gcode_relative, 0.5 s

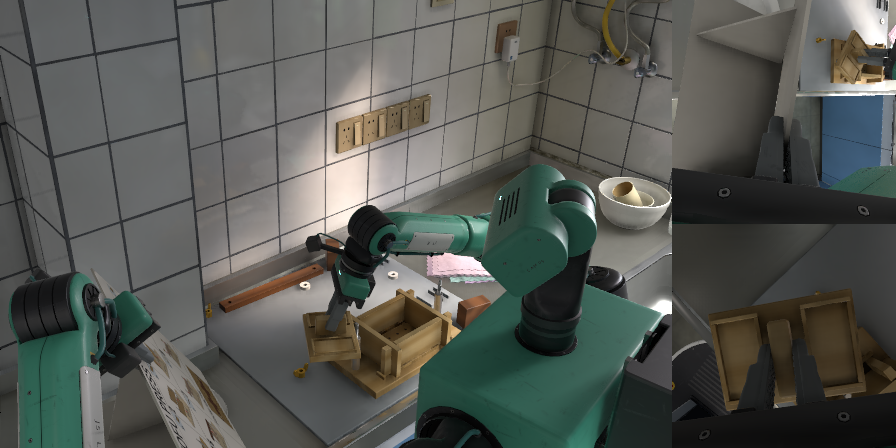R 506 -97 195, 24 27 -93, 74 -67 -1, 16. L 441 365 430, 24 -57 -78, -31 -81 50, 3. Base. Camera -224 778 1048, 55 -67 -49, -77 -64 1

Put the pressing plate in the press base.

T1 G91 G1 X1.8 Y-68.6 Z13.2 A-0.2 B-0.1 C-19.3 S0.0
T2 G91 G1 X0.0 Y0.0 Z0.0 A0.0 B0.0 C0.0 S0.3
